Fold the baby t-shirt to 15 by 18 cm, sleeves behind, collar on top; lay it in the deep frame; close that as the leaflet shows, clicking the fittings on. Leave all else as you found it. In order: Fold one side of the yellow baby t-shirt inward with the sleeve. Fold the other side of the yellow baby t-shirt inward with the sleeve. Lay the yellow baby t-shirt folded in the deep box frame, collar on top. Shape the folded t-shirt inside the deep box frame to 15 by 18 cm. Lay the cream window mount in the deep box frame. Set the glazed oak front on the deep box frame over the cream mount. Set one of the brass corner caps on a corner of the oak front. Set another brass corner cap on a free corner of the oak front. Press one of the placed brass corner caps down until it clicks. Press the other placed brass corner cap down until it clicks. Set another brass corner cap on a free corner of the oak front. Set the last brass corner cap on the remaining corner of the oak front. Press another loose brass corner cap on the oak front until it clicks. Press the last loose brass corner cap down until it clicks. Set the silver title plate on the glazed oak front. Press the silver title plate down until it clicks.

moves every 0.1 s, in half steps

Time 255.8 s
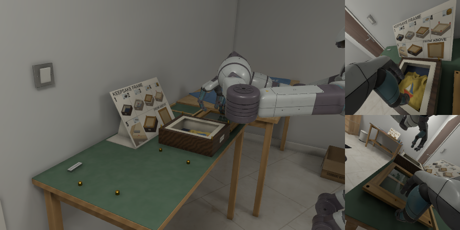C520 R593648691491598485450482415053t521521653i529594655m505594654e712618694 L552612597504600502594496535049t521476653i530407655m506407654e564573491

L510510566502468496500e496444584
L512512565502468496500e500448583
L512512565500468497500e504454585
L514514566500468497500e508464587
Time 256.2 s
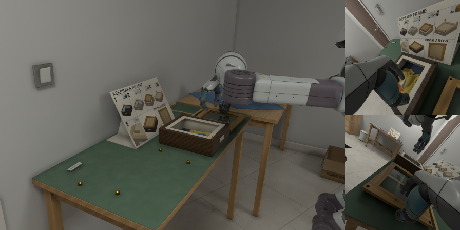C520 R593648691491598485450482415053t521521653i529594655m505594654e712618694 L555615610506600504583493556049t521476653i530407655m506407654e564563508

L516514567502468496500e511470585
L517518566502468496500e515464580
L519524565503468498500e519460582
L521530568505468497500e523462584
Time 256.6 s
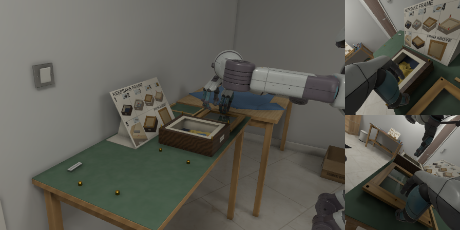C520 R593648691491598485450482415053t521521653i529594655m505594654e712618694 L558619624506600507568490573049t521476653i530407655m506407654e567555526

L524540569505470497500e526464582
L524548569505470497500e531462586
L523546560505472497500e531464576
L514526537503482498500e521480547
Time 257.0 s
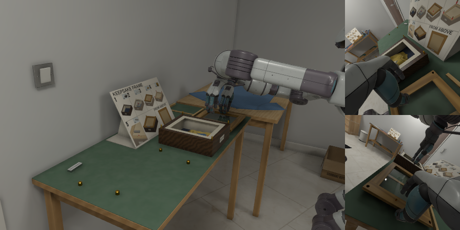C520 R593648691491598485450482415053t521521653i529594655m505594654e712619694 L563628637507599511551487585049t521476653i530407655m506407654e573548543

Le506494513
hold
hold
hold
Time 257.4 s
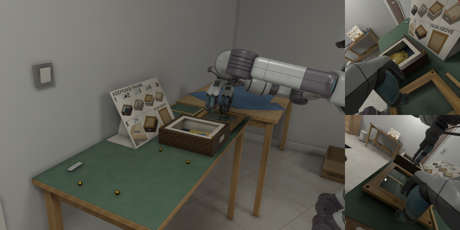C520 R593648691491598485450482415053t521521653i529594655m505594654e712618694 L563628637507599512550486585049t521476653i530407655m506407654e574548545

hold
hold
Ri501499500m500499500 Lt500499500i500501500
Rt500504500i501496500m500496500 L499504498t500498500e501494502
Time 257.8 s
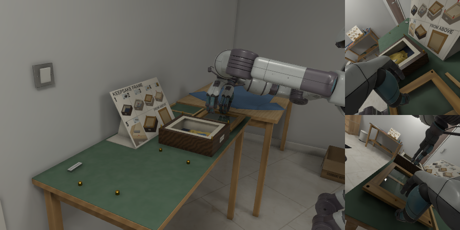C520 R593648691491598485450482415052t521521653i530594655m505594654e712618694 L563628638507599512550486585048t521476653i530408655m506407654e574548545

Rt501507499i500495499m500498499 L499508498t501490499i500506499m500503499e501492502
Rt501500500i500499500m500499500 L497510500498500501500t500498500i500502500m500502500e505488504
R500502500t500501500i500499500m500499500 L498512497t500494500i500504500m500502500e505488507
Rt500510499i500493499m500496500 L498512497498500501500t499504501i500498501e505488507
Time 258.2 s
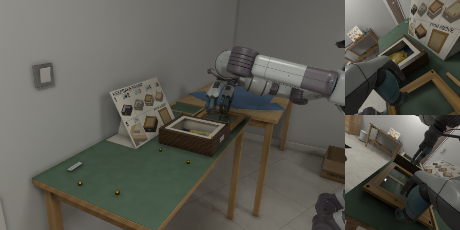C520 R593648691491598485450482415047t522524653i530591655m505592654e712618694 L562630637507599511550487585041t522471653i530411654m506409654e574546545

Rt502525495i500483497m501491498 L498512497i500499500e502494503
R500500500t500499500i500501500m501500500 L499510498498500501500e503498508
Rm500502501 L499512498
Rt499484503i500511502 L499512498
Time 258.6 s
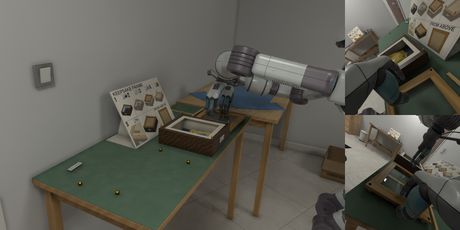C520 R593648691491598485450482415040t522528653i530589654m506589654e712618694 L562633637506599510551488585044t521474653i530410654m506410654e575545546

Rt499494501i500504500 L498514497498498501500
R501502502m500501500 L496510498
Rt500501500 L497512500498500501500
R503502500500498500500t500501500 L500512500
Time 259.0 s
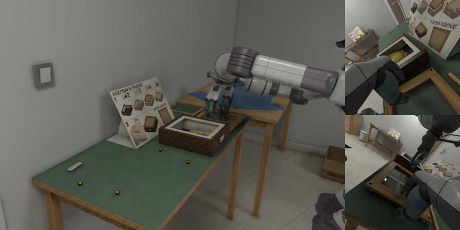C520 R593648691491598485450482415045t521525653i530591654m506590655e712618694 L562635636505599509550489586044t521474653i530410654m506410654e575547547

L500512500
L499512498498500501500
L499512498
L499512498
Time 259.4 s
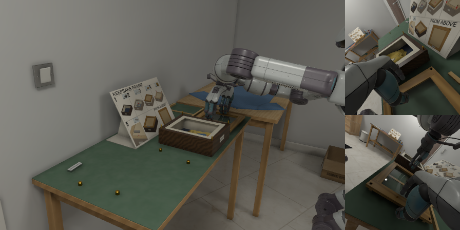C520 R593648691491598485451482415045t521525653i530591654m506590655e712618694 L561637636505600508550490586044t521474653i530410654m506410654e575548547

L499512498
L499512498
R500502500 L499512498
L500512500
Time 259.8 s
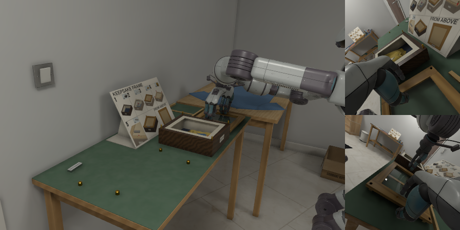C520 R593649691491598485451482415045t521525653i530591654m506590655e712618694 L561640636505600508550490586044t521474653i530410654m506410654e575549547

R501502502 L500512500
L500512500
L499512498
L499514498
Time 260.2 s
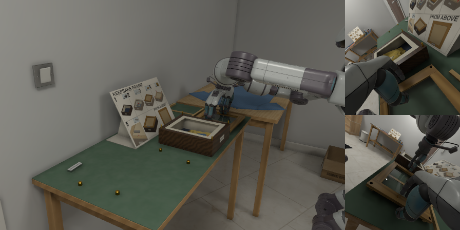C520 R593649691491598485451482415045t521525653i530591654m506590655e712618694 L561642635505600508550490586044t521474653i530410654m506410654e574551548

L500514500
R500502500 L500512500e501500502
R500500500 L500498500e500498500
Lm500499501
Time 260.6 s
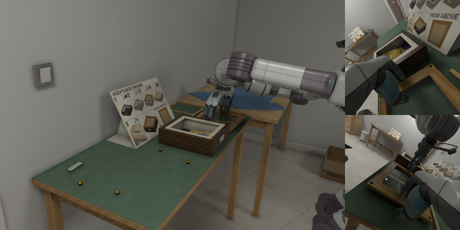C520 R593649692491598485451482415045t521525653i530591654m506591655e712618694 L561643636505600508550491586044t521474653i530410654m506410654e575551548

hold
hold
hold
hold
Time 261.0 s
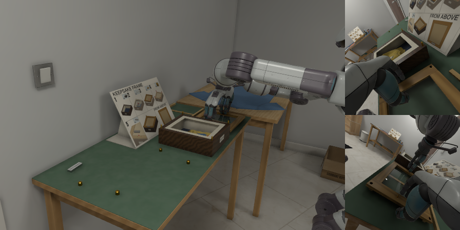C520 R593649691491598485451482415045t521525653i530591654m506591655e712618694 L561643636505600508550491586044t521474654i530410654m506410655e574551548

hold
R498500497
R497500495
R497500492
R498500494
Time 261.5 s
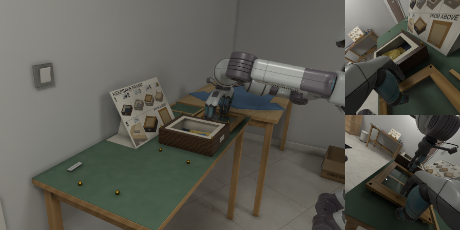C520 R593649691491598485451482415045t521525653i530591654m506591655e712618693 L561643636505600508550490586044t521474654i530410654m506410655e574551548

R498500494
R497502495
R497502495
R498502497
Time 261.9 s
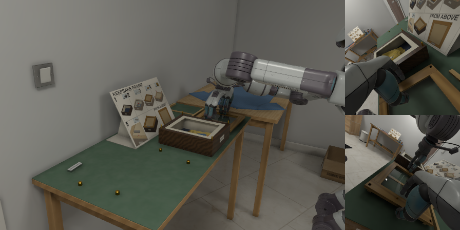C520 R592649690491598485451482415045t521525653i530591654m506591655e711619693 L561643636505600508550490586044t521474654i530410654m506410655e574551548

R499504498
R499506498
R499506498
R499506498
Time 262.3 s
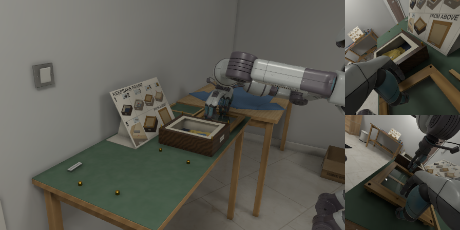C520 R592650689491598485451482415045t521525653i530591654m506590654e711619693 L561643636505600508550490586044t521474654i530410654m506410655e574551548

R499508498
R500500500
hold
hold
